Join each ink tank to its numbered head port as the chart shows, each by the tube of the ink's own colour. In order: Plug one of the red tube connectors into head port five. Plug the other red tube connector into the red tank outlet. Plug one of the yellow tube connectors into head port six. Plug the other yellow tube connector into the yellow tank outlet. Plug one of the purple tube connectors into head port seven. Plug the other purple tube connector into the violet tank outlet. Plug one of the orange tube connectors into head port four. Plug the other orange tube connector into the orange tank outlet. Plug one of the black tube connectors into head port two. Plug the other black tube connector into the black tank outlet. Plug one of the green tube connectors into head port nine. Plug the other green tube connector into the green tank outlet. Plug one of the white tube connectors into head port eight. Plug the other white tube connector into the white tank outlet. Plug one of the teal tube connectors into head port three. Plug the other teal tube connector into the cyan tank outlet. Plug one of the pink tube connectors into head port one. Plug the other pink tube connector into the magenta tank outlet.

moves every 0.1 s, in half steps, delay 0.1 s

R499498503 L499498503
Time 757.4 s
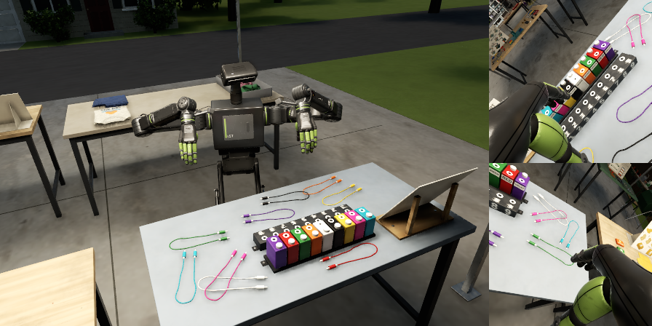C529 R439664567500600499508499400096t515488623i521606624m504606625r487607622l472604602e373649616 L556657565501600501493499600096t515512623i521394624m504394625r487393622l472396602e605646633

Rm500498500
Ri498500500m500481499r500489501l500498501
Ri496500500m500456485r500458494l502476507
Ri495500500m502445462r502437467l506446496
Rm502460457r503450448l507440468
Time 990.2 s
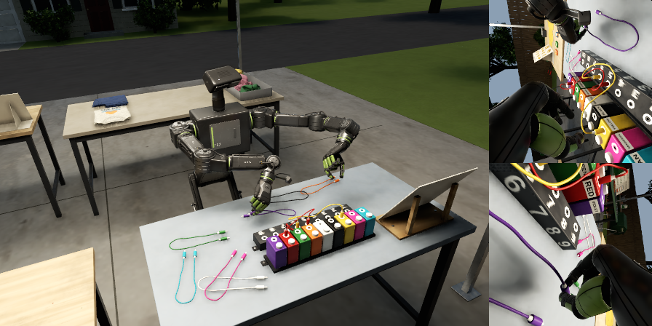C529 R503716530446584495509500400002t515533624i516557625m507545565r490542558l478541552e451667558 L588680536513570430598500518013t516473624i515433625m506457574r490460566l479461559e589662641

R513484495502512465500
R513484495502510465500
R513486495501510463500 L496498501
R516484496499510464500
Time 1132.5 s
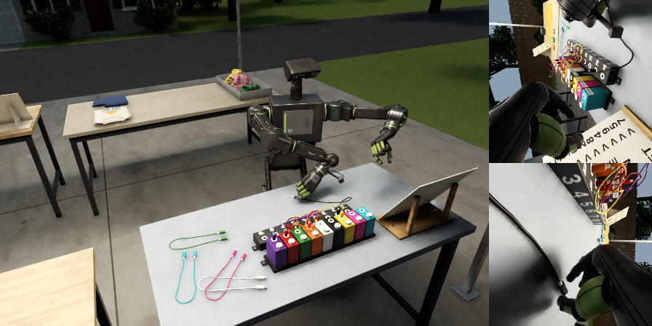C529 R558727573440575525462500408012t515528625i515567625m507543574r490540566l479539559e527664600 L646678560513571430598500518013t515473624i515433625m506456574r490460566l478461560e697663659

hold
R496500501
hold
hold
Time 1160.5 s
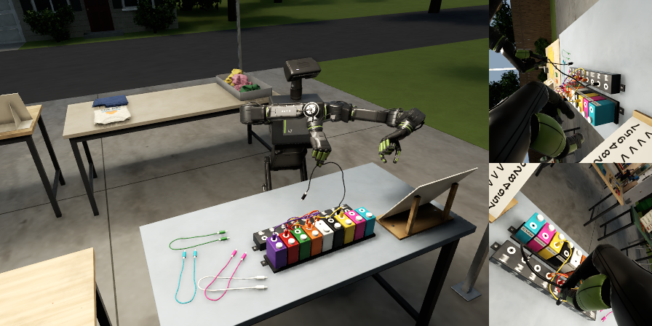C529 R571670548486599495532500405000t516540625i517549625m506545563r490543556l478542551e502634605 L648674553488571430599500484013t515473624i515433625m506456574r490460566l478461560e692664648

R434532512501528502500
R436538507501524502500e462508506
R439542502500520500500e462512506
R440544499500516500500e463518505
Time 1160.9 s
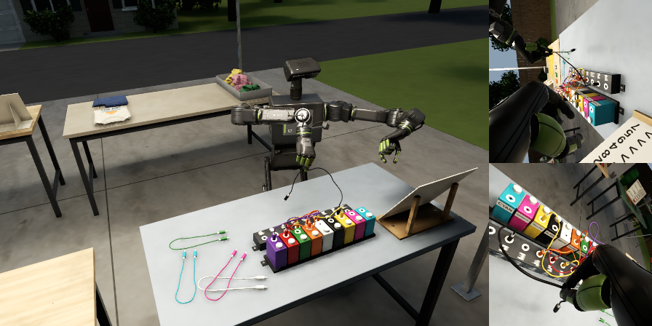C529 R557678550485599498512500401000t516540625i517549625m506545563r490543556l478542551e492636606 L648674553488571430599500484013t515473624i515433625m506456574r490460566l478461560e692664648

R442546499503516501500
R445540497501514502500
R456534497500512500500
R474520499
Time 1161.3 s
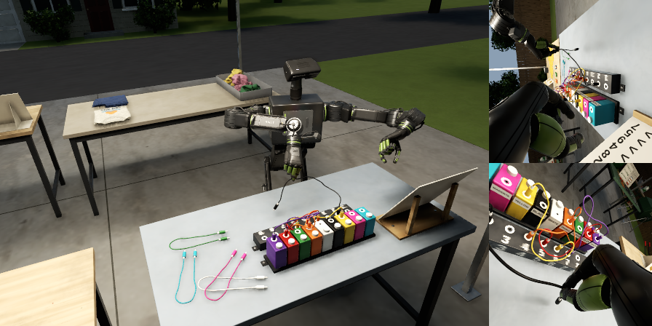C529 R545688549485599500501500400000t515540625i517549625m506545563r490543556l478542551e484640608 L648674553489571430599500484013t515473624i515433625m506456574r490460566l478461560e692664648

hold
hold
hold
hold
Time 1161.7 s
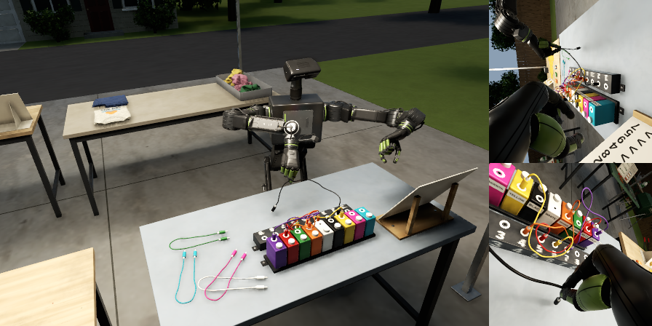C529 R543690549485599500499500400000t515540625i517549625m506545563r490543556l478542551e482642608 L648674553489571430599500484013t515473624i515433625m506456574r490460566l478461560e692664648

hold
R499518503499500503500
R503538501500500506500
R507550502501500508500
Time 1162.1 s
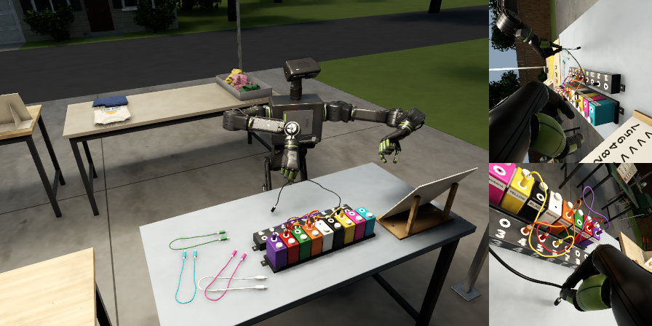C529 R543693549483599500499500400000t515540625i517549625m506545563r490543556l478542551e482642608 L648674553489571430599500484013t515473624i515433625m506456574r490460566l478461560e692664648

R513552501499498509500
R519554506499496509500e529516485
R524554506498496507500e533514485
R527554505498496507500
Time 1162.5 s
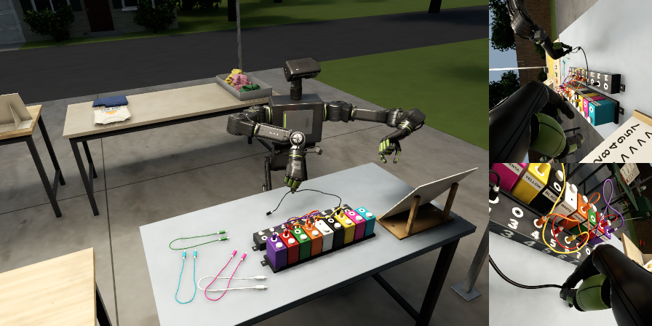C529 R547704549477597500501500400000t516540625i517549625m506545563r490543556l478542551e487646605 L648674553489571430599500484013t515473624i515433625m506456574r490460566l478461560e692664648

R527554505500496506500
R525548503498496507500
R520544503498496507500
R512526504
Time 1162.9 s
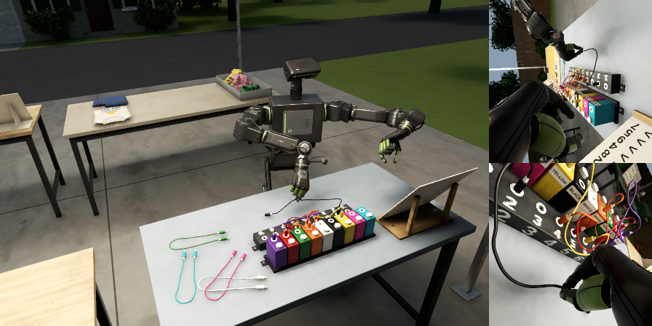C529 R553716549471596499504500400000t515540625i517549625m506545563r490543556l478542551e495651601 L648674553489571430599500484013t515473624i515433625m506456574r490460566l478461560e692664648

hold
hold
hold
hold
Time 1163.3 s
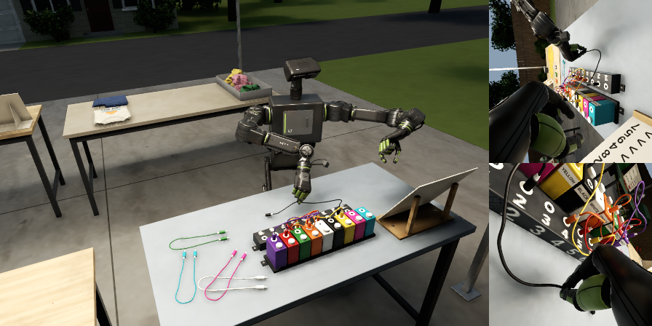C529 R554718550470595499504500400000t515540625i517549625m506545563r490543556l478542551e497653601 L648674553489571430599500484013t515473624i515433625m506456574r490460566l478461560e692664648

hold
hold
hold
hold
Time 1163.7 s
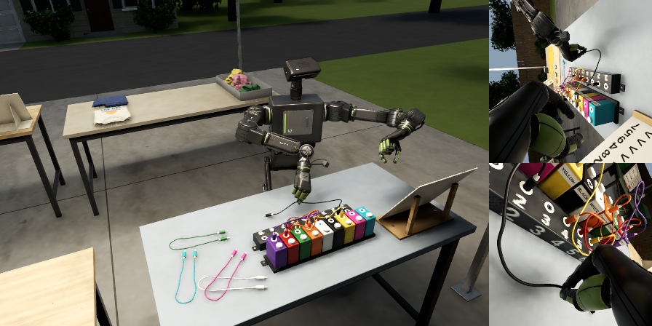C529 R554718549470596499504500400000t515540625i517549625m506545563r490543556l478542551e497653601 L648674553489571430599500484013t515473624i515433625m506456574r490460566l478461560e692664648

hold
hold
hold
Rt500511497i501492497m500499502r500499501l500500501
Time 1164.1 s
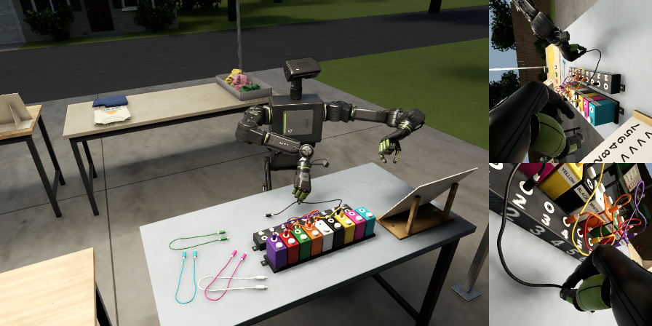C529 R554718550470596499504500400000t515540625i517549625m506545563r490543556l478542551e497653601 L648674553489571430599500484013t515473624i515433625m506456574r490460566l478461560e692664648

Rt500499499i500504500m500499507r500498503l501498505
Rt500490499i499515500m500499507r501497506l501497506
Rt500488499i498518500m500500506r500498508l501498506
Rt500489499i498516498m500500506
Rt500495500i499507500m500499504r500501503l500500503
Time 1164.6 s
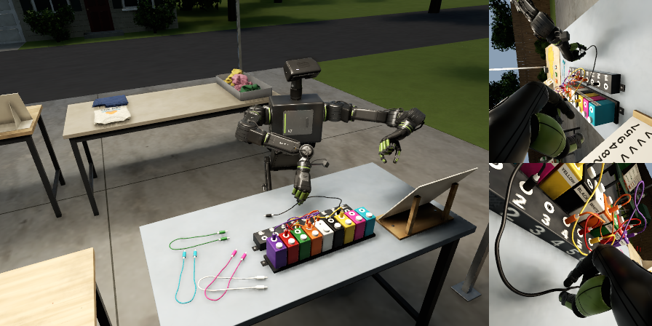C529 R554718550470596499504500400005t515532624i516560625m507544570r490540562l479539557e497653601 L648674553489571430599500484013t515473624i515433625m506456574r490460566l478461560e692664648

Ri500501500m500500502r500500502
Rm500500501r500500501
hold
hold
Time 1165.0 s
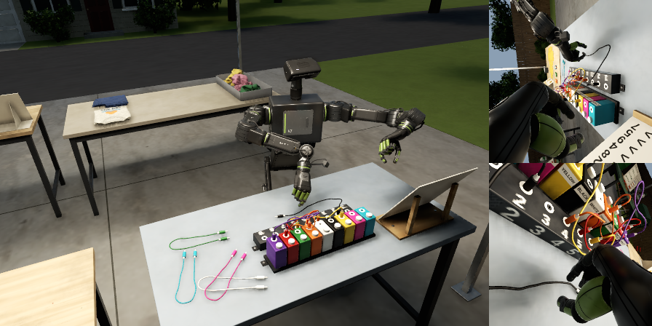C529 R554718550470596499504500400013t515527624i515567625m507543574r490540566l478539560e497653601 L648674553489571430599500484013t515473624i515433625m506456574r490460566l478461560e692664648

hold
hold
R498482501
R496460501
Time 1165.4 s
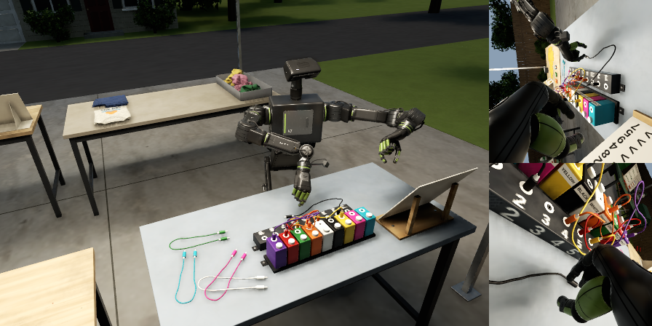C529 R554718550470596499504500400013t515527624i515567625m507543574r490540566l478539560e497653601 L648674553489571430599500484013t515473624i515433625m506456574r490460566l478461560e692664648

R489446500500502504500
R479442495499504509500e502466506
R460462490500508517500e506472504
R438488483502512527500e509488501
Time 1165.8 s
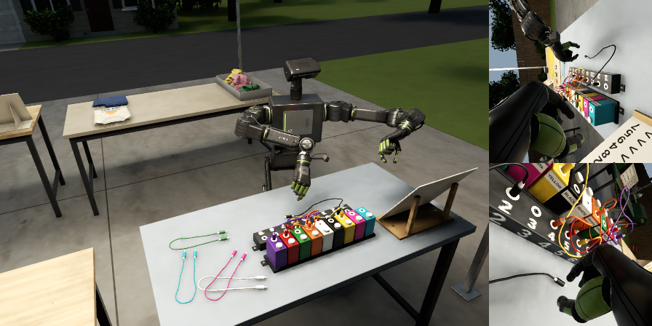C529 R552708549467595499503500400013t515527624i515567625m507543574r490540566l478539560e496648602 L648674553489571430599500484013t515473624i515433625m506456574r490460566l478461560e692664648

R428506478501512532500e510498498
R428508478499512532500
R428508478501514532500
R428510480503514531500
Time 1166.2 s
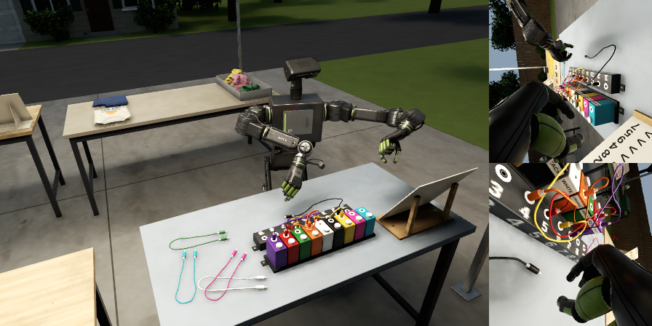C529 R537708544448585503494500400013t515527624i515567625m507543574r490540566l478539560e497646602 L648674553489571430599500484013t515473624i515433625m506456574r490460566l478461560e692664648

R433518482502512529500
R445532484502510523500
R467542491501506515500
R487544499e515524494
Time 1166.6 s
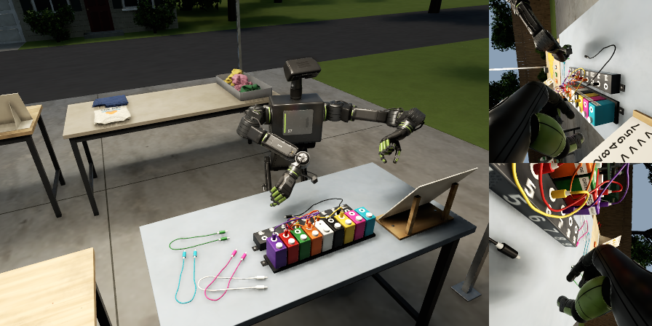C529 R522712540432573511484501401013t515527624i515567625m507543574r490540566l478539560e500650601 L648674553489571430599500484013t515473624i515433625m506456574r490460566l478461560e692664648

R497530503
R499510503
hold
hold
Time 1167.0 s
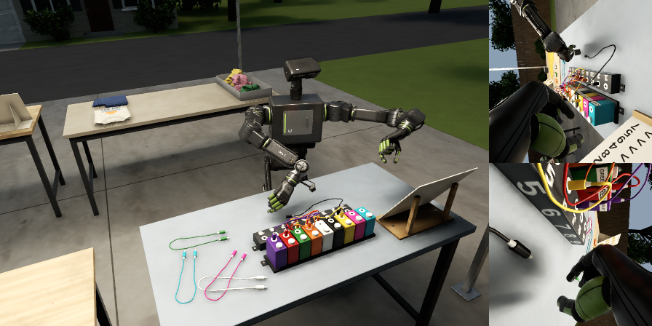C529 R521719540430571512483500401013t515527624i515567625m507543574r490540566l478539560e501654600 L648674553489571430599500484013t515473624i515433625m506456574r490460566l478461560e692664648

hold
hold
hold
R498500501
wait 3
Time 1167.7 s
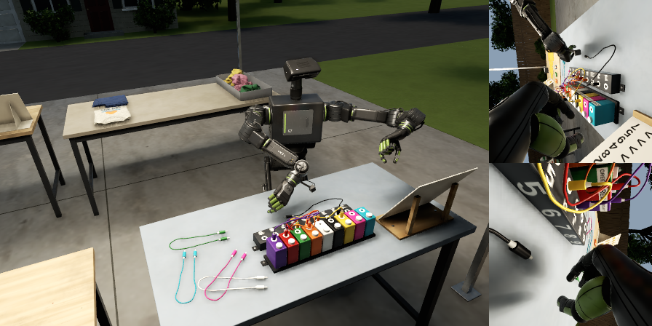C529 R521719540430571512483500401013t515527624i515567625m507543574r490540566l478539560e502654600 L648674553489571430599500484013t515473624i515433625m506456574r490460566l478461560e692664648

R513498501500492500500
R532498501500486500500
R549498501500480500500
R558500501500474500500
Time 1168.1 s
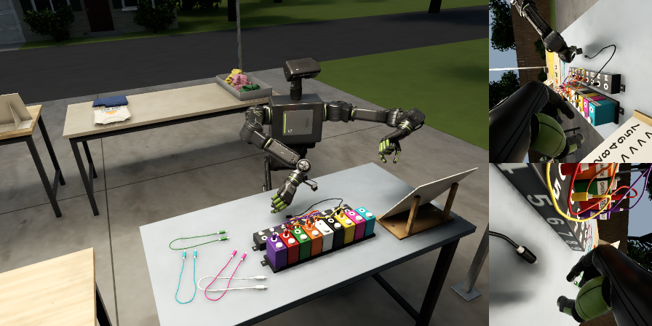C529 R525719539429570507490500401013t515527624i515567625m507543574r490540566l478539560e503654600 L648674553489571430599500484013t515473624i515433625m506456574r490460566l478461560e692664648

R562500500500472500500e516512498
R560500501499472498500e518518496
R549498501499478498500e516508498
R537498501499484498500
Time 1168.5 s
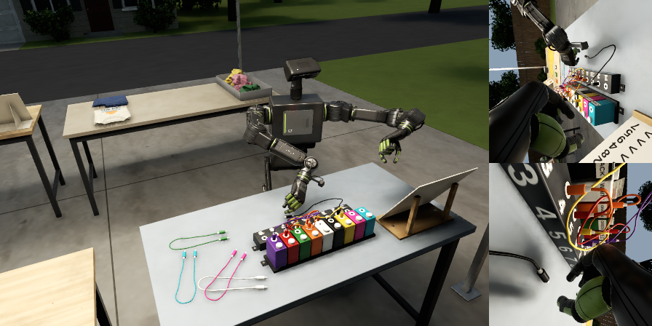C529 R539719538429570493511500401013t515527624i515567625m507543574r490540566l478539560e507656599 L648674553489571430599500484013t515473624i515433625m506456574r490460566l478461560e692664648

R520498501500490500500
hold
hold
hold
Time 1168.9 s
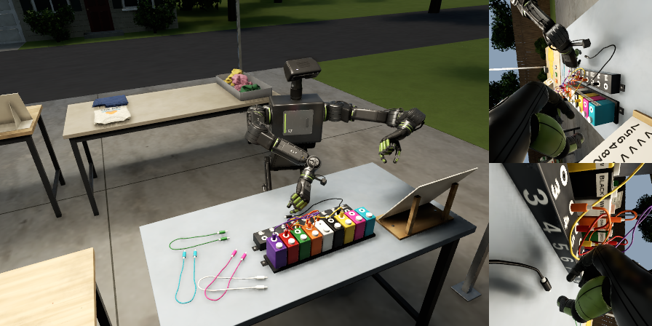C529 R543719538430570489516500401013t515527624i515567625m507543574r490540566l478539560e509656599 L648674553489571430599500484013t515473624i515433625m506456574r490460566l478461560e692664648

hold
R498514501498500505500
R498530501498500511500
R499534503498500511500
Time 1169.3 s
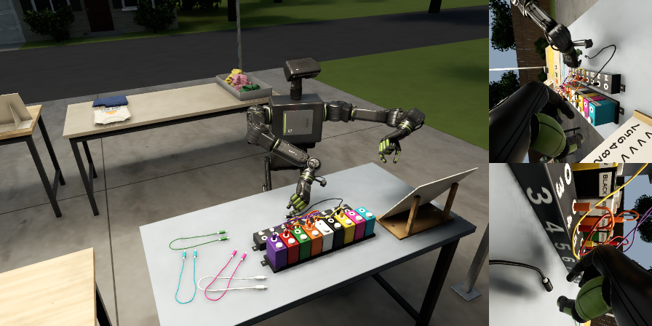C529 R543722538428568488516500401013t515527624i515567625m507543574r490540566l478539560e510657599 L648674553489571430599500484013t515473624i515433625m506456574r490460566l478461560e692664648

R499530503498500507500
R497526503e504532499
R497520503e499530498
R496510501e502518499 Le499498498
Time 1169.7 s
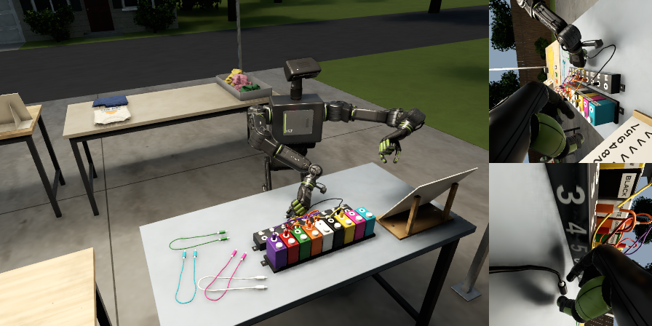C529 R543728538425565488516500401013t515527624i515567625m507543574r490540566l478539560e513663598 L648674553489571430599500484013t515473624i515433625m506456574r490460566l478461560e692664648

hold
Rt500501500i500501500
Rt500505499i500496499m500500499r500500499l501500499
Rt501506499m500500497r500500497l501500497
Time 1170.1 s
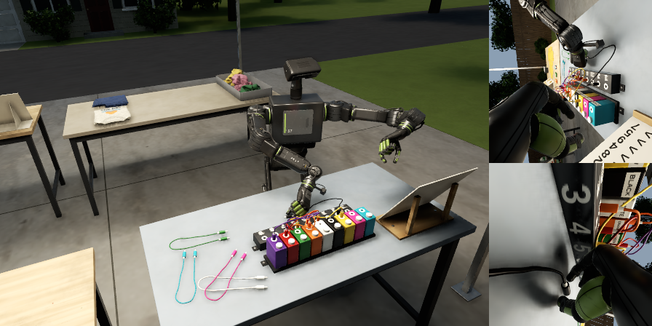C529 R542729538425565488516500401013t515527624i515567625m507543574r490540566l478539560e512665598 L648674553489571430599500484013t515473624i515433625m506456574r490460566l478461560e692664648

Rt501506499i501495499
Rt501504499m500500497r500500497l501500497
Ri501497500m500500497r500500497l501500497
Rt500502500i500497500m500500497
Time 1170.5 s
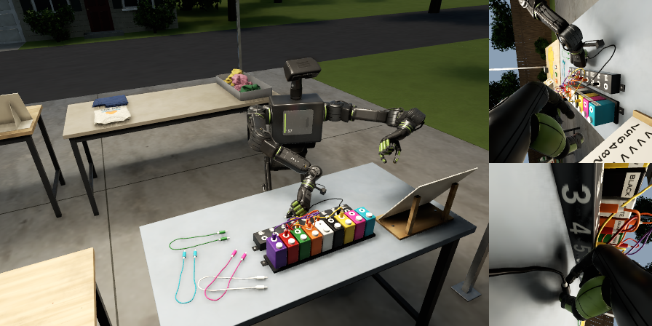C529 R543729538425565488516500401004t515534623i516563624m507543571r490540562l479539556e512665598 L648674553489571430599500484013t515473624i515433625m506456574r490460566l478461560e692664648

Rt500503499i500496499m500500497r500500497l500501498
Rt500505499i500494499m500500497r500501497l500501498
Rt500502500i500498500m500500497
Rm500500497l500501499
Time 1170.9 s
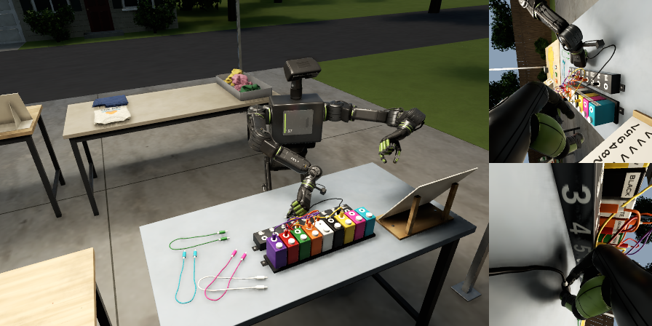C529 R543729538425565488516500401001t515536623i516560624m507544567r490540559l479540553e512665598 L648674553489571430599500484013t515473624i515433625m506456574r490460566l478461560e692664648

Rt500503500i500497500m500501498r500501499l500501499
hold
Rt501505499i501495499r499501499l500501499
Rt501506498i501494498m500500499r499501499
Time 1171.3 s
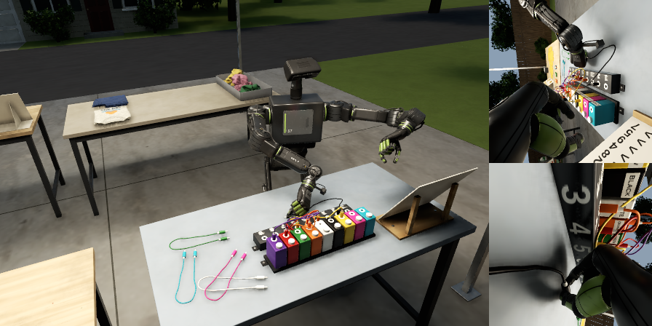C529 R543729538425565488516500401001t515536623i516560625m507544564r490541558l479541552e512665598 L648674553489571430599500484013t515473624i515433625m506456574r490460566l478461560e692664648

R496498501t501506498i501493498
Rt501507498m500501499r500501499
Ri501493498
Rr500501499
hold
R498494501t501504499i501495499 L496496500
R498476501 L481488484499498498500
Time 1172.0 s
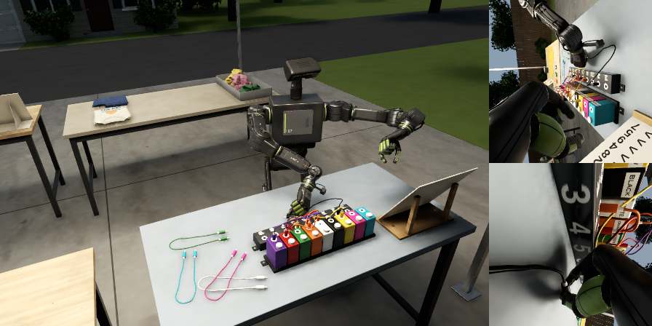C529 R542729538425565488516500401001t515536623i516559625m507545563r490543556l478542551e512665598 L648674553489571430599500484013t515473624i515433625m506456574r490460566l478461560e692664648

R498456501t500504499m500499501 L466480466500496500500
R500444500500502494500t500505499r500500501 L451470450500492500500
R503442497503506484500 L443466440500490500500e458476439
R508452493503508475500 L447468445500492500500e458472445
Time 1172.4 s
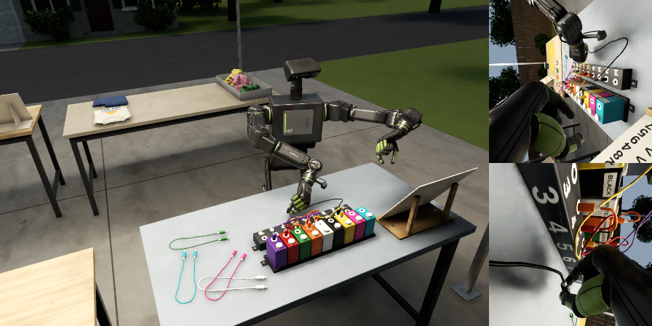C529 R543720537427568489515500401001t515536624i516559625m507544564r490543557l478542551e510660599 L640670544491571430599500488013t515473624i515433625m506456574r490460566l478461560e688662640

R512462491505510468500 L461474459497494499500
R514464491504510464500 L477482479
R512466493504510464500
R512466493502510465500e482490503
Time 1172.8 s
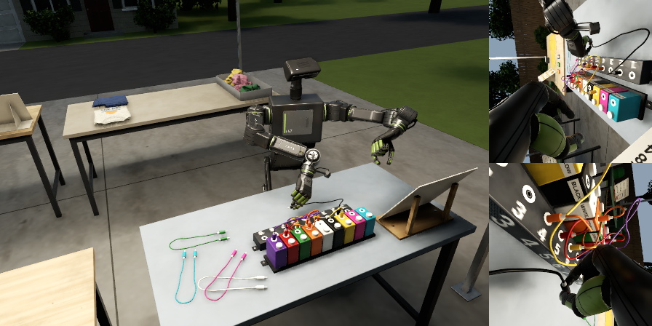C529 R547712535445583496508500400001t515536624i516560625m507544564r490543557l478542551e506657599 L634666536494571430600500492013t515473624i515433625m506456574r490460566l478461560e681658631

R512468491501510463500e482488503 L499498503500500500500
R509468490501512463500e478494504
R510470492500512466500
R510472492499510464500
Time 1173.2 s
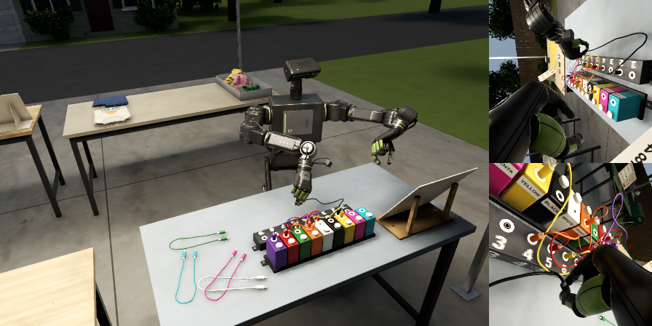C529 R550706533469595500500500400001t515536624i516560625m507544564r490543557l478542551e501655600 L634666536494571430600500492013t515473624i515433625m506456574r490460566l478461560e681658631

R510470492499510464500
R511468494499510464500
R512470493497510465500
R511470494497510465500
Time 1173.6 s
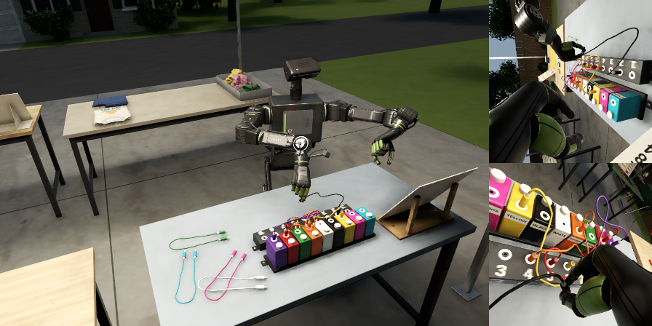C529 R554700531496600501492500400001t515536624i516560625m507544564r490543557l478542551e496655601 L634666536494571430600500492013t515473624i515433625m506456574r490460566l478461560e681658631

R511472494495510465500
R511472494495510463500
R511472494495510463500
R511470494495510463500e477510507
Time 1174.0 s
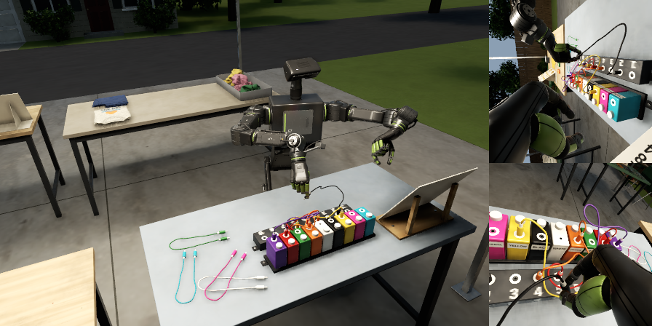C529 R558694529523597497485500401001t515536624i516560625m507544564r490543557l478542551e491658602 L634666536494571430600500492013t515473624i515433625m506456574r490460566l478461560e681658631

R511472494493510464500e479506506
R513472495493510464500e482514504
R511474496494510466500e484520504 L497496503
R511476496492510469500e483518506
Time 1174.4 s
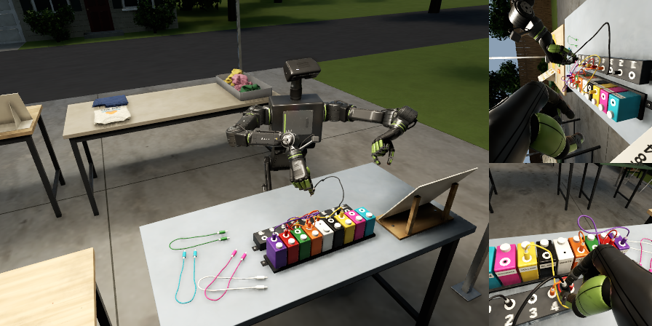C529 R562688527547588490478500403001t515536624i516560625m507544564r490543557l478542551e486660603 L634666536494571430600500492013t515473624i515433625m506456574r490460566l478461560e681658631

R507480497492508473500
R504488499496504484500
R500490500
hold
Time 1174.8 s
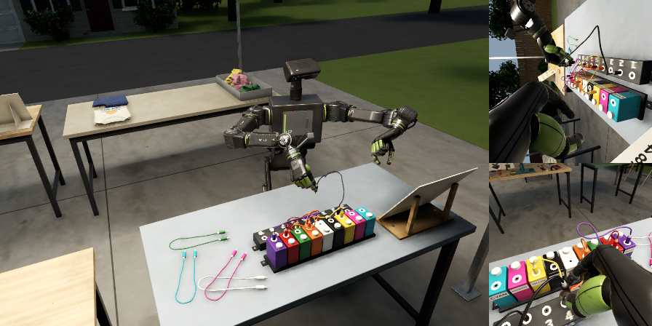C529 R564684526559579484473500404001t515536624i516560625m507544564r490543557l478542551e483663604 L634666536494571430600500492013t515473624i515433625m506456574r490460566l478461560e681658631

hold
hold
hold
hold
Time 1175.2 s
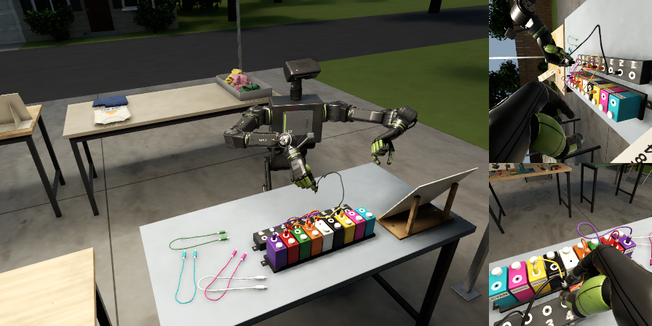C529 R564684526559579484473500404001t515536624i516560625m507544564r490543557l478542551e483663604 L634666536494571430600500492013t515473624i515433625m506456574r490460566l478461560e681658631

R505500479499504496500
R512500453498508494500
R518502440498510494500
R518500433495510493500t502508498i501493498
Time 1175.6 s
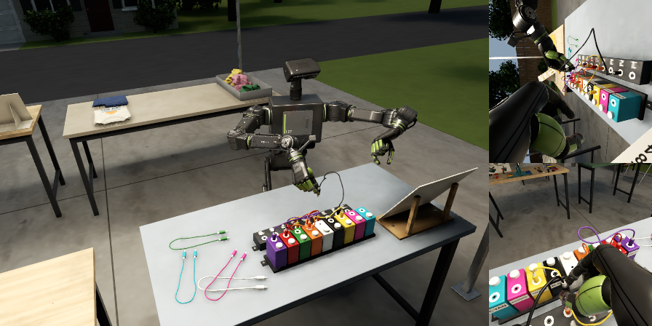C529 R566684519561577481470501405001t515536624i516560625m507544564r490543557l478542551e487664603 L634666536494571430600500492013t515473624i515433625m506456574r490460566l478461560e681658631

R519500431495510493500t502509497i501491497r500500499
R519502431497512493500t502511497i502490497m499501499
R519514437498508494500t502512496i502488496
R516530447497504497500t502513496i502487495
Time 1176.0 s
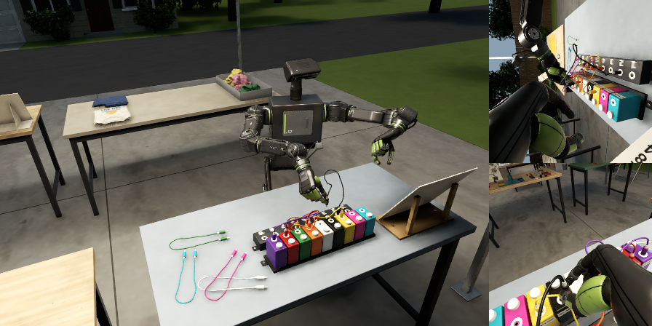C529 R571685503563573476463501407000t516537624i516559625m506545563r490543557l478542551e502665599 L634666536494571430600500492013t515473624i515433625m506456574r490460566l478461560e681658631

R510550470t501513495i501486494e552516497
R504562499t502514495i502486495
R509542529t501512496i502489496l500500499
R517516549t501507498i501493498r500501499
